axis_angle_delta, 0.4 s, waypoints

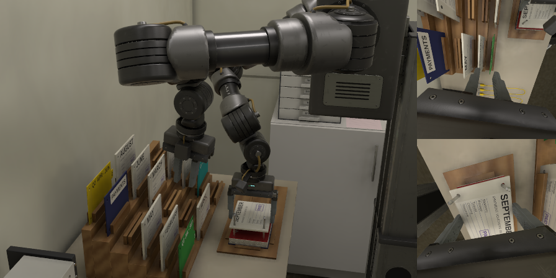R 270 8 68, 1 0 -100, 100 1 1, 104. L 408 195 258, 14 -8 -99, -98 14 -15, 28. Base. Camera 101 1290 830, 21 -90 -38, -98 -22 0

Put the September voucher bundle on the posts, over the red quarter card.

right position: 0.0 0.0 -2.6; rotation: -0.14 0.92 -0.36 0.1; gripper: 11.0
left position: 0.0 0.0 0.0
base: 0.0 0.0 0.0
